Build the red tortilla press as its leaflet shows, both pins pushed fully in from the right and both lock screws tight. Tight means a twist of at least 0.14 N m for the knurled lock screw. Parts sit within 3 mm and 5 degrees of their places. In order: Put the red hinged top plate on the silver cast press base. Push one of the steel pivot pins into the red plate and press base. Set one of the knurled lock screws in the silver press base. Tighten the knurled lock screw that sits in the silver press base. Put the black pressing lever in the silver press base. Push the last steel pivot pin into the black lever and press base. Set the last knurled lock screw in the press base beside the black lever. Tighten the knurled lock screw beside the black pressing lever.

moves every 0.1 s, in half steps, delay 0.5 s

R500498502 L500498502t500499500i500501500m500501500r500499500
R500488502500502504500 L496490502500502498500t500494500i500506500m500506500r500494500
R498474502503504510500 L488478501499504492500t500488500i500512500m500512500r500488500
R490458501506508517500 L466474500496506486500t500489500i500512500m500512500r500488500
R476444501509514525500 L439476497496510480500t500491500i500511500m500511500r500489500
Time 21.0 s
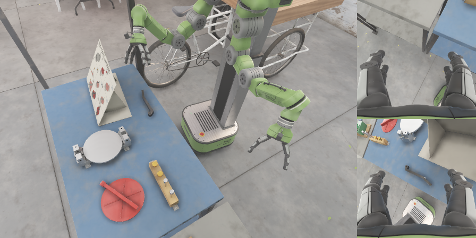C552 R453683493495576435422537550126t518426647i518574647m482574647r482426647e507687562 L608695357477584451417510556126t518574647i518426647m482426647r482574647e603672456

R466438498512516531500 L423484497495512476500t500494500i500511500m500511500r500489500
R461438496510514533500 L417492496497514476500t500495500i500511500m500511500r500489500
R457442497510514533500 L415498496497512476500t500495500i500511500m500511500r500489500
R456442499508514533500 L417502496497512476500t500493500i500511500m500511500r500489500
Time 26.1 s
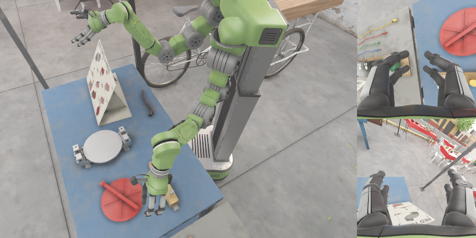C552 R387634489406535502485454588126t518426647i518574647m482574647r482426647e492672505 L489690304480586454467539586030t518523647i518477647m482477647r482523647e536671393

hold
hold
L498488504502504496500
L491480505505510491500
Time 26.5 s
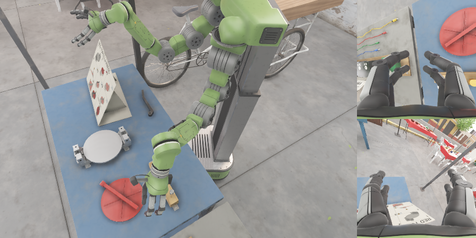C552 R387635489407535502485454588126t518426647i518574647m482574647r482426647e492672505 L488691303480587454467538586030t518523647i518477647m482477647r482523647e535671393

L479480512509518487500
L468490520510524483500
L459502527512528482500
L453512530512528482500
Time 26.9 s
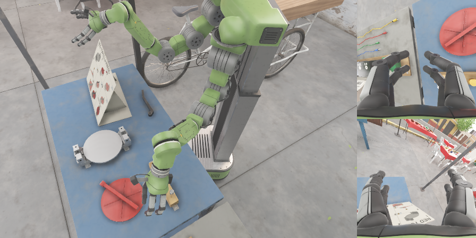C552 R387634489406535502485454588126t518426647i518574647m482574647r482426647e492672505 L489690304480587454468539587030t518523647i518477647m482477647r482523647e535671393

L451520530512528484500
L451526530514528484500
L449532532514528484500
L447534532514528486500
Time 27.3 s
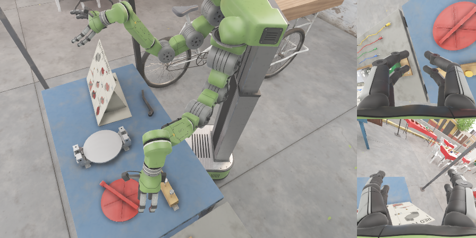C552 R387634489406535502485454588126t518426647i518574647m482574647r482426647e492672505 L483688307484591462485535592030t518523647i518477647m482477647r482523647e531665389

L448538534515528488500
L448542534515528490500
L447550532515530490500
L449556530515530490500
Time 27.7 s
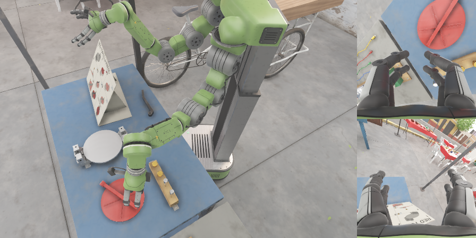C552 R387634489406535502485454588126t518426647i518574647m482574647r482426647e492672505 L472693313489596475510526596030t518523647i518477647m482477647r482523647e524660387

L451566530515528492500
L459570527513524494500
L474560517508516499500
L489544509
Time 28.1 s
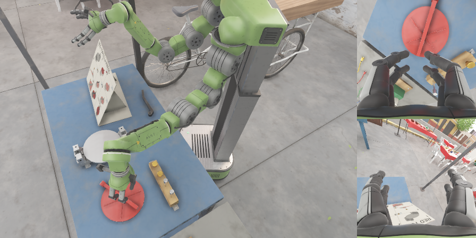C552 R387634489406535502485454588126t518426647i518574647m482574647r482426647e492672505 L460703321495599488533513594030t518523647i518477647m482477647r482523647e515657384

L498522504
L502506504
hold
hold
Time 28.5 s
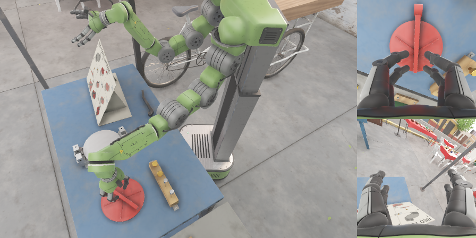C552 R387635489406535502485454588126t518426647i518574647m482574647r482426647e492672505 L450718327501600500551499586030t518523647i518477647m482477647r482523647e506655381

L502512502
L504526502
Re500498500 L504534500e498520498
L504534500498500500500
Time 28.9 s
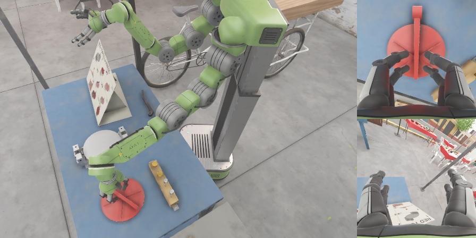C552 R387634489406535502485454588126t518426647i518574647m482574647r482426647e492672505 L449723327500600501552500585030t518523647i518477647m482477647r482523647e505657380

L504532502
L502526504
L500518504
L502510504
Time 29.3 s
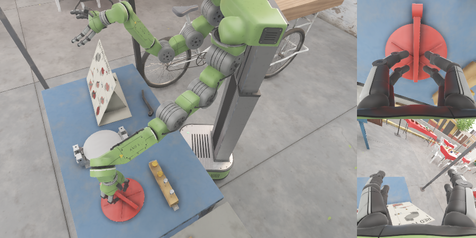C552 R387634489406535502485454588126t518426647i518574647m482574647r482426647e492672505 L449727327500600500552500586030t518523647i518477647m482477647r482523647e505659380

hold
hold
L502496502
L502498502t500497500i500503500m500503500r500497500
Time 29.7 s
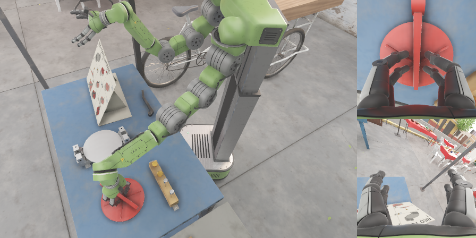C552 R387634489407535502485454588126t518426647i518574647m482574647r482426647e492672505 L449734327500600500552500585030t518523647i518477647m482477647r482523647e505662380

Lt500495500i500505500m500505500r500495500
Lt500495500i500505500m500505500r500495500
Lt500495500i500505500m500505500r500495500
Lt500495500i500505500m500505500r500495500
Lt500495500i500505500m500505500r500495500
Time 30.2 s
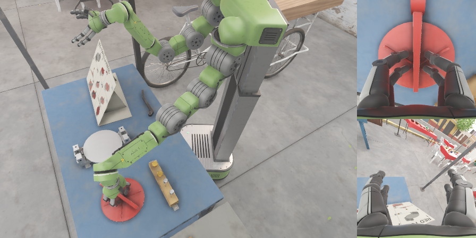C552 R387634489406535502485454588126t518426647i518574647m482574647r482426647e492672505 L449735327500600500552500585030t518523647i518477647m482477647r482523647e505663380

Lt500495500i500505500m500505500r500495500
Lt500499500i500505500m500505500r500499500
Lt500494498i500508497m500508497r500491497
Lt500483491i500522488m500523488r500476488
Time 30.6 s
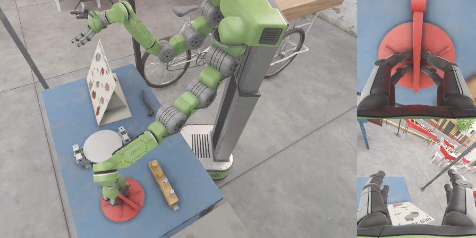C552 R387634489406535502485454588126t518426647i518574647m482574647r482426647e492672505 L449735327500600500552500585020t518518647i518482647m482482647r482518647e505663380

Lt500474485i500533479m500534478r500464478
Lt500475486
Lt500475486i500533479m500535477r500463477
Lt500474485i500534478m500537476r500462475
hold
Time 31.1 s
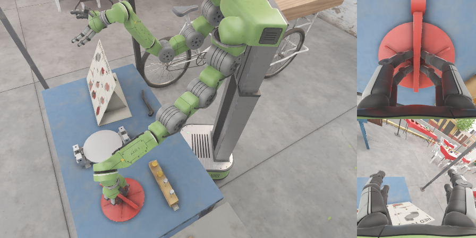C552 R387634489406535502485454588126t518426647i518574647m482574647r482426647e492672505 L449735327500600500552500585011t518514647i518487647m482487647r482515647e505663380

L504494502t500477487i500531481m500533479r500466479
L504486502t500479489i500528484m500531482r500468481
L502474504500502500500t500480490i500526486m500529484r500470483
L499454508498512502500t500479489i500529484m500531481r500468481
L498442514498524502500t501476487i500532481m500534478r500465478
L495442523498532500500t501474485i500535478m500537475r500462475
L491450527498536500500
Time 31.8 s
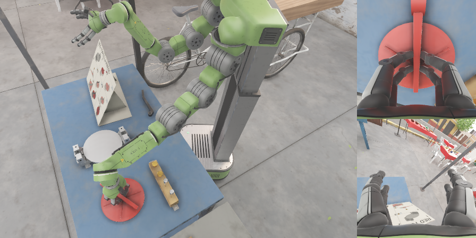C552 R387634489406535502485454588126t518426647i518574647m482574647r482426647e492672505 L449735327500600500552500585007t518512646i518489646m482487647r482514647e505663380

L490460531498538502500t500474485
L488464534498536502500
L488468538498536502500
L486468538498536502500
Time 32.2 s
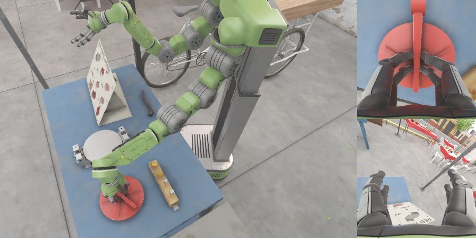C552 R387634489407535502485454588126t518426647i518574647m482574647r482426647e492672505 L449729328499600499560501580007t518512646i518488646m482487647r482514647e506662382

L487472542498536500500
L487472540498536502500
L487474542498536502500
L487476542498536502500
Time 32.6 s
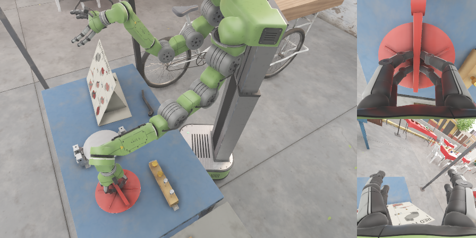C552 R387635489407535502485454588126t518426647i518574647m482574647r482426647e492672505 L446721334497600498579503561007t518512646i518489646m482487647r482513647e506663386

L485478544500536502500
L485478542500536502500
Re500498500 L485478544498536502500e492508515
L485480544498536502500
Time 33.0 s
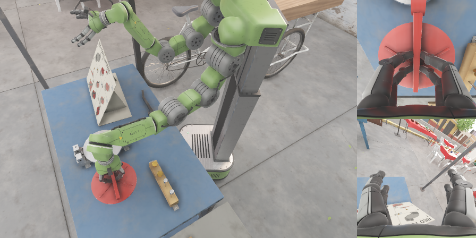C552 R387634489407535502485454588126t518426647i518574647m482574647r482426647e492672505 L443716341496600498592505540007t518512646i518489646m482487647r482513647e506664391

L485480544500536502500
L485482544500536502500
L487484544500536502500
L485484546500536504500
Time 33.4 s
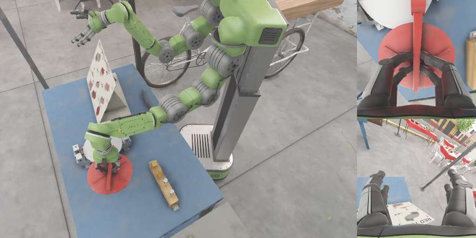C552 R387635489407535502485454588126t518426647i518574647m482574647r482426647e492672505 L438712351493600499599507510007t518512646i518489646m482487647r482513647e506664395

L485484544500534504500
L485486544500534502500
L485486544500536502500
L485488546500536504500
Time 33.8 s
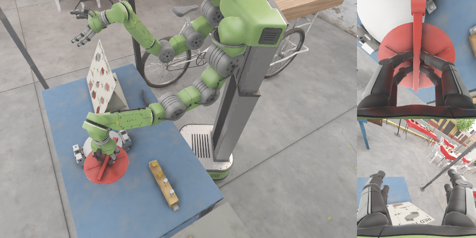C552 R387634489407535502485454588126t518426647i518574647m482574647r482426647e492672505 L435710359492600501599508485007t518512646i518489646m482487647r482513647e505666399

L487492544500536504500
L485494544502536502500
L485496542502536502500
L485500542502536502500
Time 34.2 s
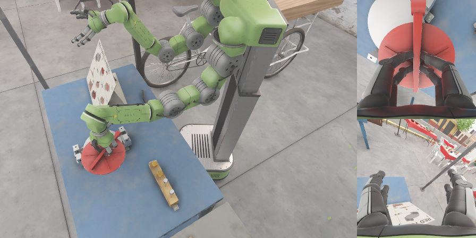C552 R387634489407535502485454588126t518426647i518574647m482574647r482426647e492672505 L431708370490599504589511456007t518512646i518489646m482487647r482513647e503666402

L488508538500534502500
L490514535500532504500
L493522527500522502500
L498522514500508502500
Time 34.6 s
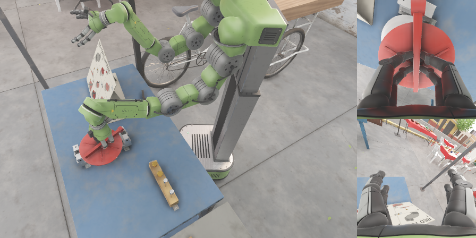C552 R387635489407535502485454588126t518426647i518574647m482574647r482426647e492672505 L427707379490599508573513433007t518512646i518489646m482487647r482513647e501666405

L501512508
L502500504
hold
hold
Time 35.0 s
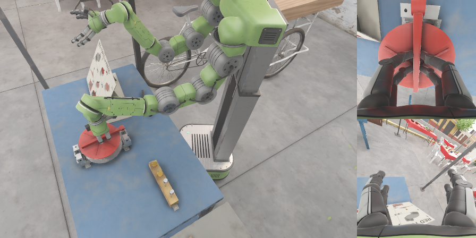C552 R387635489407535502485454588126t518426647i518574647m482574647r482426647e492672505 L423711388492599512553514416007t518512646i518489646m482487647r482513647e499667407

hold
hold
L504500502498500502500
L504506502
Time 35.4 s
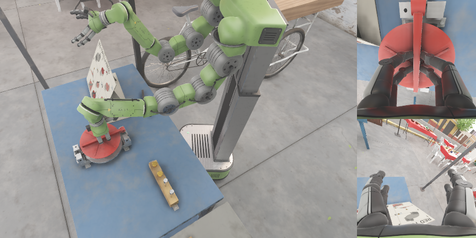C552 R387635489407535502485454588126t518426647i518574647m482574647r482426647e492672505 L422715389492599513550515415007t518512646i518489646m482487647r482513647e499669408

L504508504498500502500
L502506504
L504504502
L504500502
L506498499
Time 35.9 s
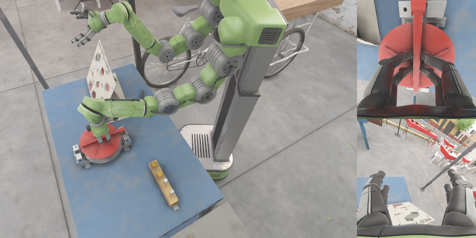C552 R387635489407535502485454588126t518426647i518574647m482574647r482426647e492672505 L422716389491599512550515414007t518512646i518489646m482487647r482513647e499669408

L506496497
L506496497i500536477
L506496497
L504496502494500499500
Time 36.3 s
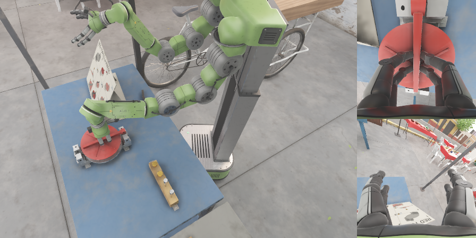C552 R387635489407535502485454588126t518426647i518574647m482574647r482426647e492672505 L422719389491599512550515414007t518512646i518489646m482487647r482513647e500671409

L502496504487500495500
L501500506485500494500
L501502506485500494500
L501504506487502495500
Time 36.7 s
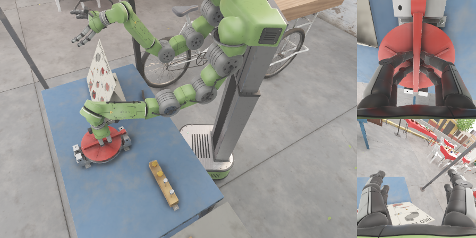C552 R387635489407535502485454588126t518426647i518574647m482574647r482426647e492672505 L423719389491599512550515415007t518512646i518488646m482487647r482513647e500671408

L501508506492502497500
L503510506496500498500
L502508504
L502504502
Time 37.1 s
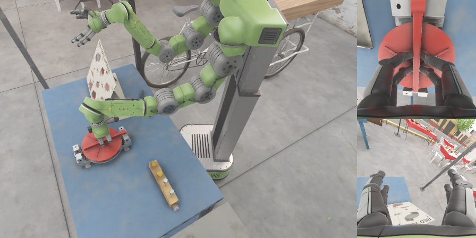C552 R387635489407535502485454588126t518426647i518574647m482574647r482426647e492672505 L423721389496600504551505414007t518512646i518488646m482487647r482513647e499671410

L502500502
hold
hold
L504498504i500535477
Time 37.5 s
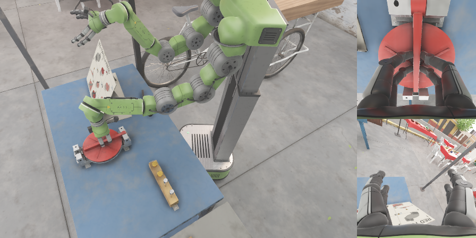C552 R387635489407535502485454588126t518426647i518574647m482574647r482426647e492672505 L423724389499600499550500414007t518512646i518488646m482487647r482513647e497672412

Lt500483490i500525485m500527484r500472484
Lt500500497i500504496m500505495r500494495
Lt500512501i500487501m500489500r500510500
Lt500514501i500485501m500486500r500513500
L502496502t500513502i500484502m500485502r500515501
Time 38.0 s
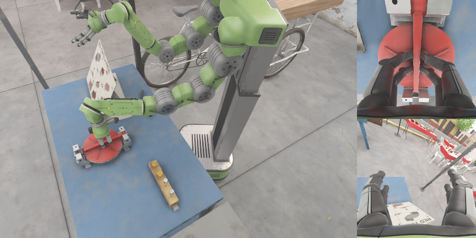C552 R387634489407535502485454588126t518426647i518574647m482574647r482426647e492672505 L422725389498600499550500414007t518512646i518489646m482487647r482513647e498673412

Lt500505501i500493501m500493501r500507501
Lr500502500
Lt500499500i500501500m500501500r500499500
hold
L502496502
